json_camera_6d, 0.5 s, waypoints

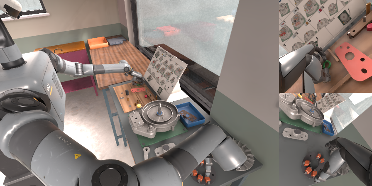R 272 271 623, 8 82 56, 23 -56 79, 96, tips 17 -13 122, 29 106 123, 6 107 125, -13 40 66. L -7 -71 1301, 7 82 57, -97 19 -15, 14, tips 17 -24 108, 26 -65 109, 6 -44 70, -13 -41 63. Base. Camera 702, -8 -81 -58
{"right": {"position": [0.272, 0.271, 0.623], "rotation": [-0.970, -0.063, 0.236, 0.230, -0.564, 0.793], "gripper": 0.096, "thumb": [0.017, -0.013, 0.122], "index": [0.029, 0.106, 0.123], "middle": [0.006, 0.107, 0.125], "ring": [-0.013, 0.040, 0.066]}, "left": {"position": [-0.007, -0.071, 1.301], "rotation": [0.231, 0.548, -0.804, -0.971, 0.186, -0.152], "gripper": 0.014, "thumb": [0.017, -0.024, 0.108], "index": [0.026, -0.065, 0.109], "middle": [0.006, -0.044, 0.070], "ring": [-0.013, -0.041, 0.063]}, "base": [0.000, 0.000, 0.000]}

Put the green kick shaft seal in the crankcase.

{"right": {"position": [0.272, 0.271, 0.623], "rotation": [-0.970, -0.063, 0.236, 0.230, -0.564, 0.793], "gripper": 0.096, "thumb": [0.017, -0.013, 0.122], "index": [0.029, 0.106, 0.124], "middle": [0.006, 0.107, 0.125], "ring": [-0.013, 0.040, 0.067]}, "left": {"position": [-0.007, -0.076, 1.298], "rotation": [0.231, 0.548, -0.804, -0.971, 0.186, -0.152], "gripper": 0.013, "thumb": [0.017, -0.025, 0.107], "index": [0.026, -0.063, 0.108], "middle": [0.006, -0.044, 0.072], "ring": [-0.013, -0.041, 0.064]}, "base": [0.000, 0.000, 0.000]}
